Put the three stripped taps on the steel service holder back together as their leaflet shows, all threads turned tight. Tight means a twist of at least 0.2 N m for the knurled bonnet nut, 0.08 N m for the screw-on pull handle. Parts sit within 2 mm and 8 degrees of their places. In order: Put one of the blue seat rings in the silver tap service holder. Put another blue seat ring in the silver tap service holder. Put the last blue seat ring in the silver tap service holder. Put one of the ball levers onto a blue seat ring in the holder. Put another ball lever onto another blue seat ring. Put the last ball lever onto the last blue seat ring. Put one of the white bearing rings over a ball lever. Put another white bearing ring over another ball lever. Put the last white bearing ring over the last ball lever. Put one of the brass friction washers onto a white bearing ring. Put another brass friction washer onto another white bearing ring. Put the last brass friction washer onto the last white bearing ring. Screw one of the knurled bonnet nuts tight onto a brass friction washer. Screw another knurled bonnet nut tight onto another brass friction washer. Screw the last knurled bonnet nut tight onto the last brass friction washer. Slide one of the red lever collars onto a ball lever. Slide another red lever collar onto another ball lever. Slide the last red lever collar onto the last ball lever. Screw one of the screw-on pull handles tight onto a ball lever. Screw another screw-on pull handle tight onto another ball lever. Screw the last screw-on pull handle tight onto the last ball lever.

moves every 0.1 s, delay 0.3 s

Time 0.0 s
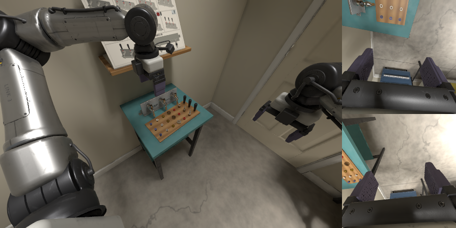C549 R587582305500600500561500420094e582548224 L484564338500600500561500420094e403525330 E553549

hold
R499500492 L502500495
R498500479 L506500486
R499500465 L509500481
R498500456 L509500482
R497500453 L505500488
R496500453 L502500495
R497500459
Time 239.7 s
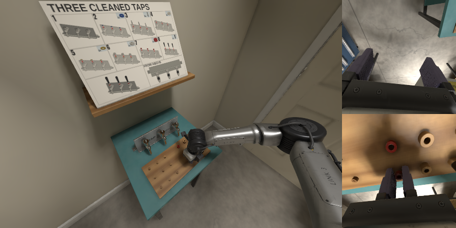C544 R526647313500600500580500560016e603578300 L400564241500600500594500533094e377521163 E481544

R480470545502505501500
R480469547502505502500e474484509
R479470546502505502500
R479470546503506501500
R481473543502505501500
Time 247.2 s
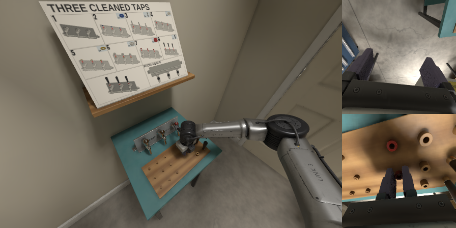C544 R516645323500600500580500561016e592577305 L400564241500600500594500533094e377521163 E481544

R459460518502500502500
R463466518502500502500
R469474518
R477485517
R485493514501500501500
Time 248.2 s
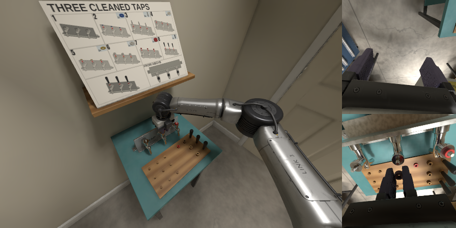C544 R488620339496600504580500561016e565567309 L400564241500600500594500533094e377521163 E481544

hold
hold
hold
R500503500497500498500
R500506500494500496500
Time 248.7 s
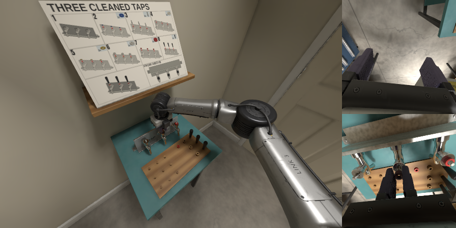C544 R486621341496600505580500561016e564567309 L400564241500600500594500533094e377521163 E481544

R500508499
R500509500
R501509500
R500507500
R500504500
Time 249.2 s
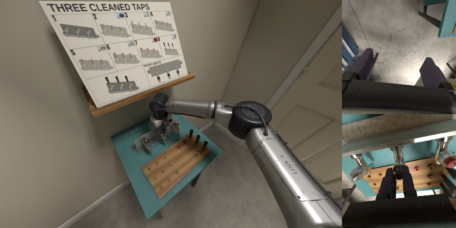C544 R486624340500600500580500561016e561569309 L400564241500600500594500533094e377521162 E481544

R500503500
hold
hold
hold
R500500500500500500514
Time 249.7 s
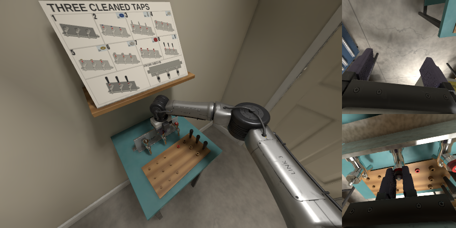C544 R486626340500600500580500561016e561570309 L400564241500600500594500533094e377521163 E481544

hold
hold
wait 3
R501497499
R502491497
R507489491
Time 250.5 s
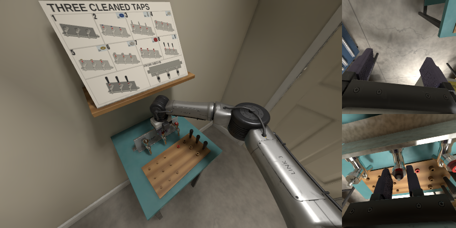C544 R486627340500600500580500561030e561570309 L400564241500600500594500533094e377521163 E481544

R513494482
R521502475
R526508473
R529517480
R528529492e526509497
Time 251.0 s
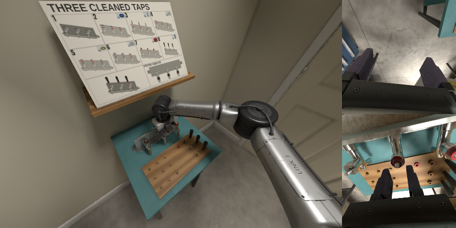C544 R491624334500600500580500561030e569568309 L400564241500600500594500533094e377521162 E481544

R526537502
R523537507
R519532508
R513523506
R507514504
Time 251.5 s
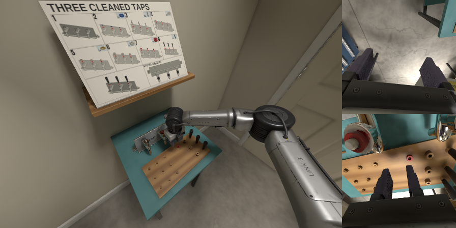C544 R505638330500600500580500561030e582574307 L400564241500600500594500533094e377521162 E481544

R504508503
hold
hold
R500500500
hold
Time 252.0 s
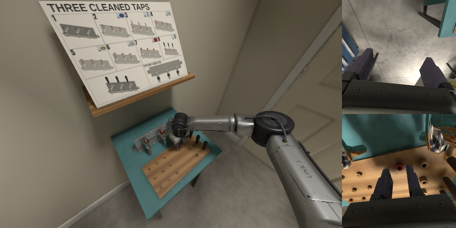C544 R509645332500600500580500561030e584578307 L400564241500600500594500533094e377521163 E481544

hold
R500508500
R500514500
R500516499
R499511500
R500507500
R500504500
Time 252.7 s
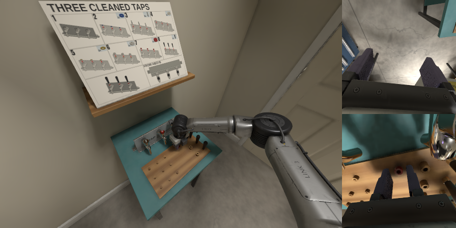C544 R509650332500600500580500561030e583580307 L400564241500600500594500533094e377521162 E481544

hold
R500501500
hold
hold
R500500500500500500470
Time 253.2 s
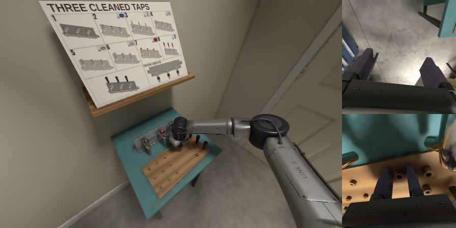C544 R509652332500600500580500561030e583581307 L400564241500600500594500533094e377521163 E481544

hold
hold
hold
hold
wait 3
R500494500
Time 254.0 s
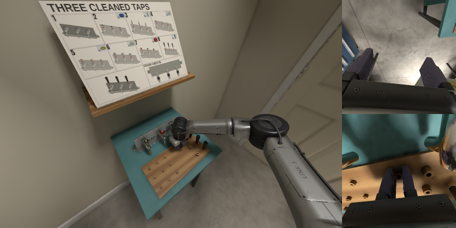C544 R509652332500600500580500561016e583581307 L400564241500600500594500533094e377521163 E481544

R500485500
R498471500
R494459499
R484452498
R472454496
R460460494501500500500e470478504
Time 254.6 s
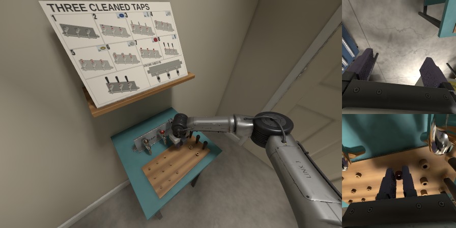C544 R508641332500600500580500560016e584576307 L400564241500600500594500533094e377521163 E481544

R452470492502500501500e461482504
R447477491502499502500
R445483491502500502500
R448487492502500502500
R454492493502500502500
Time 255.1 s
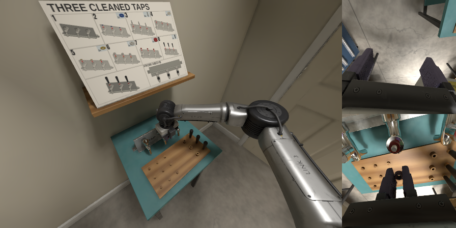C544 R488623329499600502579500561016e567567309 L400564241500600500594500533094e377521163 E481544

R466498495
R479504496501500501500
R490507498
R497506500501500500500
R499504500
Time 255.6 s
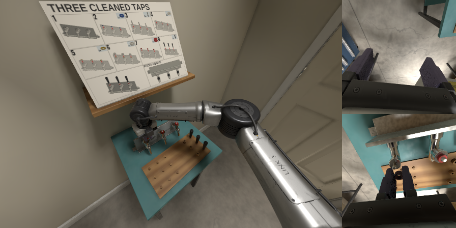C544 R467620325496600504579500561016e549566307 L400564241500600500594500533094e377521163 E481544

hold
hold
hold
R501503501497500498500
R500506501494500496500
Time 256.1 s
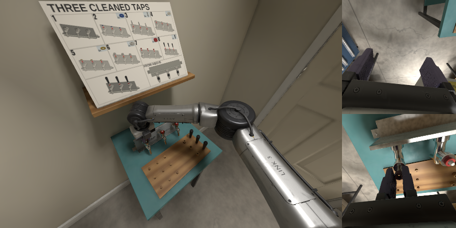C544 R466621325496600505579500561016e548567307 L400564241500600500594500533094e377521163 E481544

R499508500
R499509500
R501509500
R501507500
R500504500
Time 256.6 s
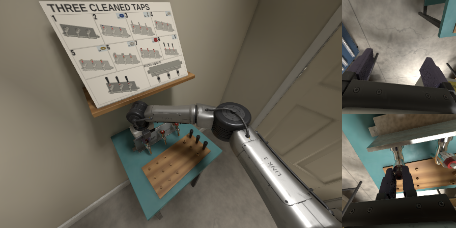C544 R466624325500600500579500561016e545569307 L400564241500600500594500533094e377521163 E481544

hold
R500501500
hold
hold
R500500500500500499518
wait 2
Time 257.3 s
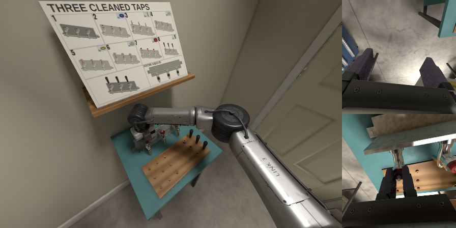C544 R466627325500600500579500561016e546571307 L400564241500600500594500533094e377521163 E481544

hold
hold
hold
R500497499
R502492498
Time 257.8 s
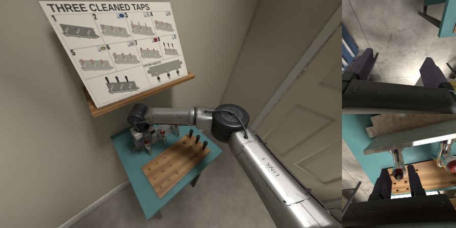C544 R466627325501600500579499561034e545570307 L400564241500600500594500533094e377521163 E481544

R505490495500500501500
R508494491
R515498487
R526500485
R538501489501500500500e541493503
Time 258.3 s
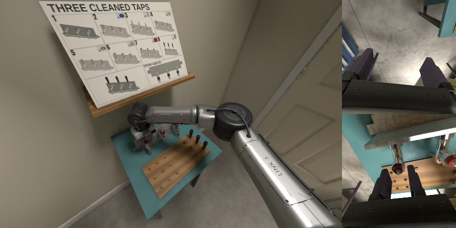C544 R468624324500600500579500561034e547569307 L400564241500600500594500533094e377521163 E481544

R549501497501500501500
R555501504
R557501508500500501500
R556501508
R556501508501500500500
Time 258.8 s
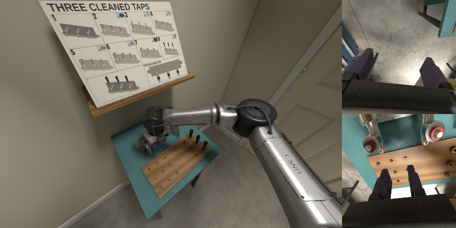C544 R488623320498600502579500561034e569566308 L400564241500600500594500533094e377521162 E481544

R557501508501500500500
R556501508501500500500e552498483
R556501508501500500500
R556500509501500501500
R553502508
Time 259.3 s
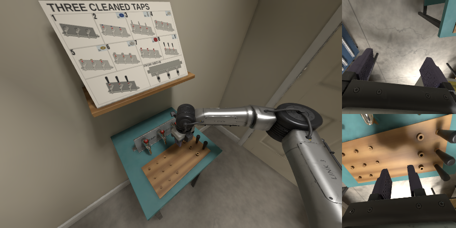C544 R517624324497600503579500561034e597567303 L400564241500600500594500533094e377521162 E481544

R547505507
R535508505501500500500
R521511503
R510511502
R504508501
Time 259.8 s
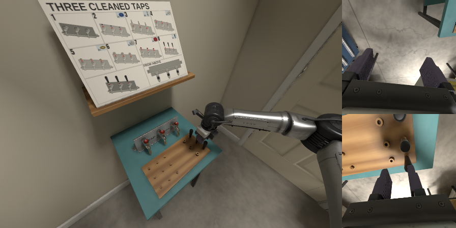C544 R542626328496600505579500561034e618569292 L400563241500600500594500533094e377521162 E481544

R501504500
R500502500
hold
hold
hold
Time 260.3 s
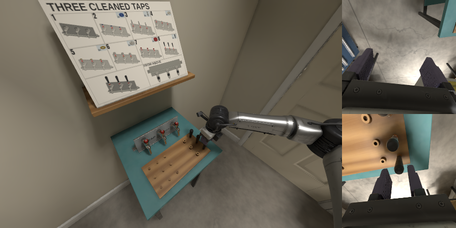C544 R545629329496600505579500561034e619571291 L400563241500600500594500533094e377521162 E481544

R500509500e499499501 Le498496500
R500517499
R499520499
R500516499
R500509500
R500505500
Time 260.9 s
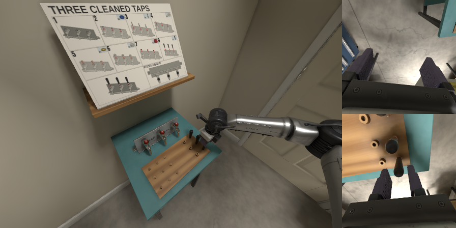C544 R545635329496600505579500561034e619573292 L400565241500600500594500533094e377521163 E481544

hold
R500501500
hold
hold
R500499501500500500466
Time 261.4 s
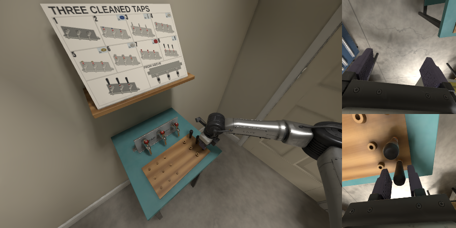C544 R545639328496600505579500561034e618575292 L400565241500600500594500533094e377522163 E481544

hold
R500500500
hold
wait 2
R500498500
R500489500
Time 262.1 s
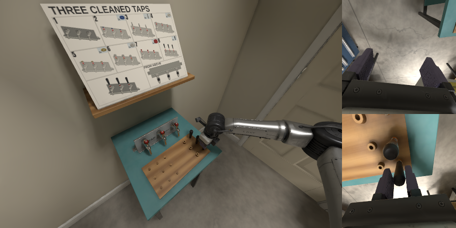C544 R545639329496600505579500561022e618575292 L400565241500600500594500533094e377522163 E481544

R500478500
R499464501
R497454502
R491447506e494477503
R485447511
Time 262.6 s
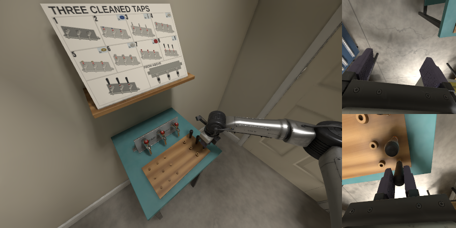C544 R545633329496600505579500561021e619572291 L400565241500600500594500533094e377522163 E481544

R475452518
R467461524
R459474529
R455484532
R454494533
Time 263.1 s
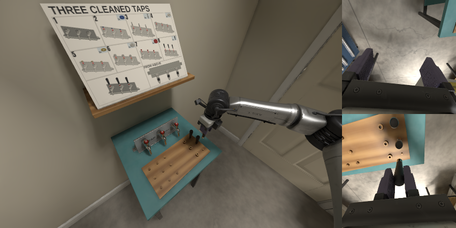C544 R537608334496600505579500561021e610561296 L400565241500600500594500533094e377522163 E481544

R454501533e445497518
R459507529
R467511524
R479513516
R489512509
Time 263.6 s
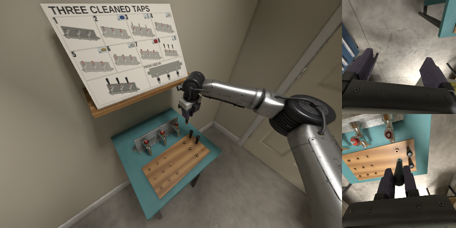C544 R514602350496600504579500561021e583559306 L400565241500600500594500533094e377521163 E481544

R496509504
R499506501
R500503500
hold
hold
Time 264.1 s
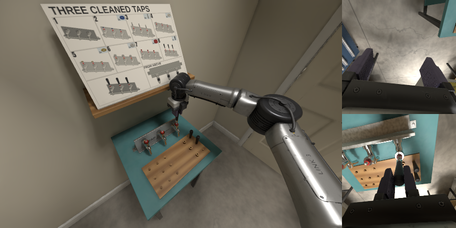C544 R506607356496600505579500561021e575562308 L400565241500600500594500533094e377522163 E481544

hold
R501503500
R501506501
R500506501
R500504500
R500502500
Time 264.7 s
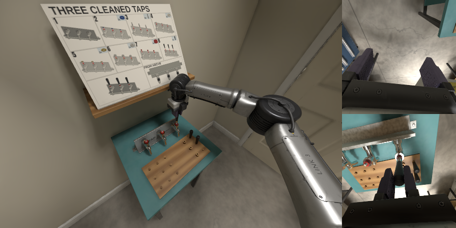C544 R506609356496600505579500561021e576562308 L400565241500600500594500533094e377522163 E481544

hold
hold
R500502500499523502500
R500502500498545503500
R500502500497556504500
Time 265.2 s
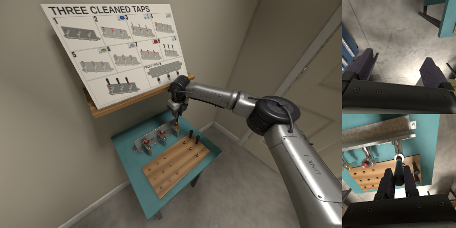C544 R506610356496600505579500561021e575563308 L400565241500600500594500533094e377522163 E481544

R500502499497557504500e500497500
R500502499497558504500
R499502499498557504500
R499501500498557504500
R499501500498557505500
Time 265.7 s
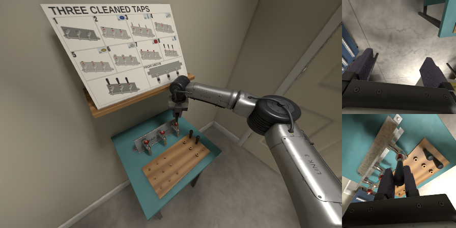C544 R506610356497600505597505475021e575562307 L400565241500600500594500533094e377522163 E481544

R499501500498557505500
R499501500498556504500e501495499
R499501500498557504500
R499501500499557504500
R499501500498557504500
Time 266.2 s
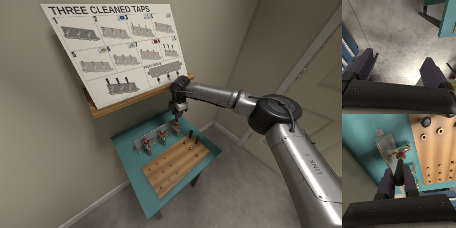C544 R506610356496600505540506409021e575561307 L400565241500600500594500533094e377522163 E481544

R499501500498557504500
R498501500498557504500
R498501500497556504500e498494499
R498501500497557504500
R499501500497557504500
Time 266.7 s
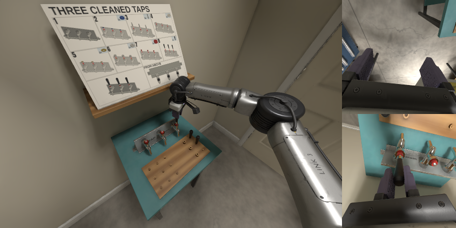C544 R507610361496600507435502424021e576559311 L400565247500600500595500532094e376521169 E481544

R499501500497557504500
R499501501497556504500
R499501501498557504500
R499500501498557504500
R499500501498557504500
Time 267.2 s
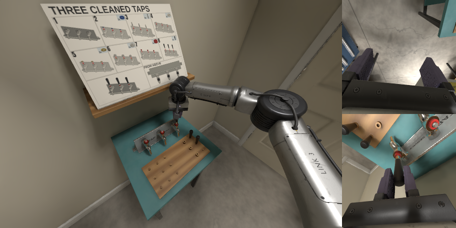C544 R506610356497600506401496513021e574557307 L400565241500600500594500533094e377522163 E481544

R499500501498556505500e499493499
R499500502499557505500
R500500502499557504500
R500500501498557504500
R500500501498553504500
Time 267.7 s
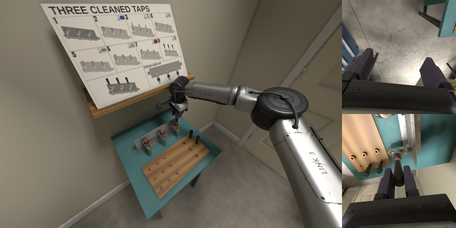C544 R506610356497600505449494586021e574555307 L400565241500600500594500533094e377522163 E481544

R500500501499534502500
R500500500499514501500
hold
hold
R500500500500500500510
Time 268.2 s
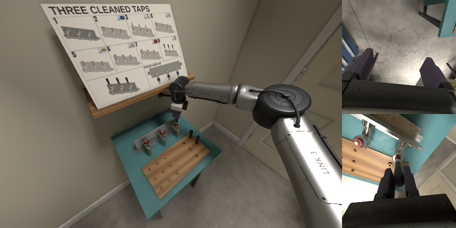C544 R506610356496600506528496596021e573552306 L400565241500600500594500533094e377522163 E481544

hold
hold
hold
hold
hold
R500500500500496500500
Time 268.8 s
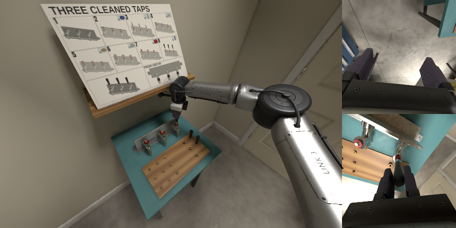C544 R506610356496600506528496596031e573552306 L400565241500600500594500533094e377522163 E481544

R500500500501477499500
R500500500502456497500
R500501500502444496500
R500500500502441496500
R500500500502441497500
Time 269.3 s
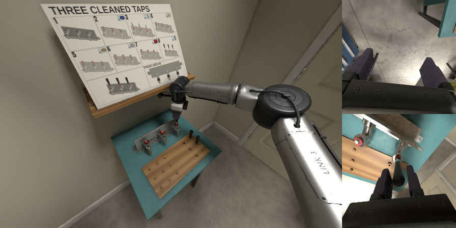C544 R506610356496600506508495600031e574554306 L400565241500600500594500533094e377522163 E481544

R501500500502441497500
R501500500503441497500e502501500
R500500500503442497500
R500500500503442497500
R500500500502441496500
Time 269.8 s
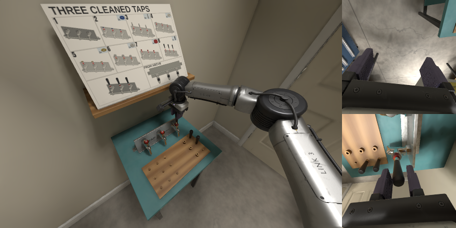C544 R506611356496600505424494565031e574556307 L400565241500600500594500533094e377522163 E481544

R500500500502441496500
R500500500503441497500
R500500500503441497500
R500500500502442497500
R499500500502442496500
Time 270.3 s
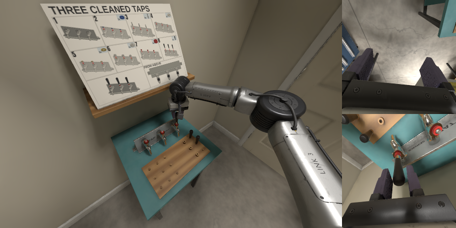C544 R506610356496600506409499458031e575559307 L400565241500600500594500533094e377522163 E481544

R500500500502442497500e501502500
R500500500503441497500
R500500500503441497500
R500500500503441496500
R500500500502441496500
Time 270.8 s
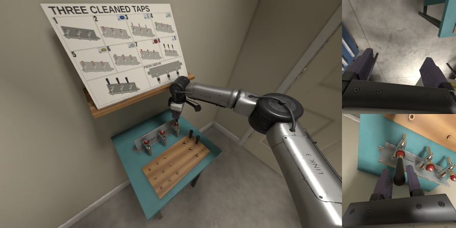C544 R506610356495600505490505401031e576560307 L400565241500600500594500533094e377522163 E481544

R500500500502442497500e500500500
R500501500502442497500
R500500500503442497500
R500501500503441496500
R500500500502441496500
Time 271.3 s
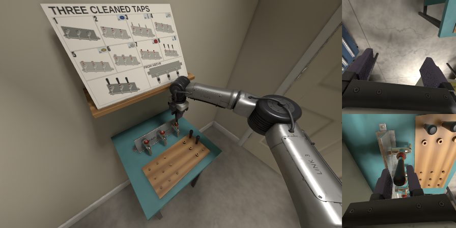C544 R506610356495600505575507434031e576562307 L400565241500600500594500533094e377522163 E481544

R500500500502441496500
R500500500502441497500
R500500500502446497500
R500500500502465498500
R500500500501486499500
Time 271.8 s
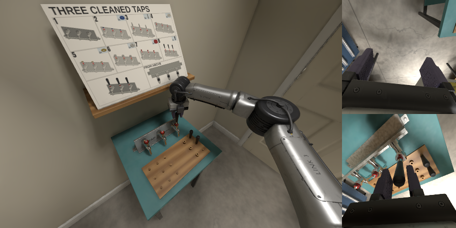C544 R507610361496600505591502541031e576563312 L400565247500600500595500532094e376521169 E481544

R500500500
R500500500500500500500
R500500500500500500469
hold
hold
